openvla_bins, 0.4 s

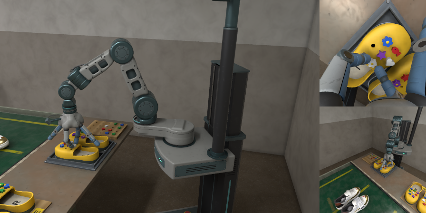R -401 170 1311, -1 93 37, 22 -36 90, 19, tips 0 -19 157, 120 0 142, 0 19 157, -120 0 142. Base. Camera 722, 2 -93 -37

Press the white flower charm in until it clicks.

128 122 125 128 128 128 39 128 126 129 130 128 126 128 130 129 126 128 126 128 128 128
